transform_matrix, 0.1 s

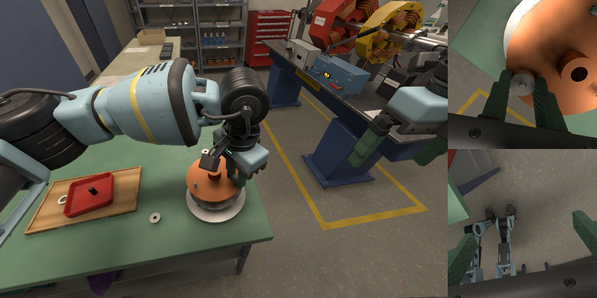R 376 -300 232, -1 0 -100, 0 -100 0, 110. L 422 -40 119, 0 0 -100, 80 60 0, 26. Base. Camera 188 -3 450, 71 -2 -70, -3 -100 0
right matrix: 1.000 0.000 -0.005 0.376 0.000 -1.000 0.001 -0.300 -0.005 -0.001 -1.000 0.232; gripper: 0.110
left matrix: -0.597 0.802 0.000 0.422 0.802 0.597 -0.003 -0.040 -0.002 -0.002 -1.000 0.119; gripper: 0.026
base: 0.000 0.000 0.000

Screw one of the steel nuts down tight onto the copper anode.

right matrix: 1.000 0.000 -0.005 0.376 0.000 -1.000 0.000 -0.300 -0.005 0.000 -1.000 0.231
left matrix: -0.493 0.870 -0.001 0.422 0.870 0.493 -0.003 -0.039 -0.002 -0.003 -1.000 0.119; gripper: 0.000
